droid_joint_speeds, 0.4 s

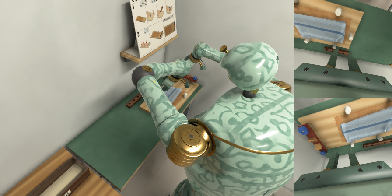R joints 74 45 -60 85 97 -95 41, 612 -278 189, 35 14 -93, -38 93 0, 30. L joints 105 -2 -107 83 109 -97 138, 512 -37 189, 34 15 -93, -38 92 0, 30. Torso joints 336. Base. Camera -127 533 882, 61 -43 -67, -53 -84 6

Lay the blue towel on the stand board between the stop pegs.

done
